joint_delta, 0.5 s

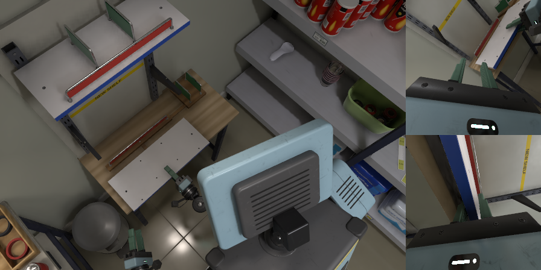R joints 39 3 -61 71 -83 -56 15, 540 3 32, 100 2 0, 0 0 100, 23. L joints -9 52 -6 125 -139 -6 -66, 411 269 153, 86 -51 -8, -30 -35 -89, 35. Torso joints 446. Base. Camera 204 229 1417, 23 -30 -92, -69 -72 6

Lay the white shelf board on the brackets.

R500500500500500500500477 L499500500500500499500500 B500500500
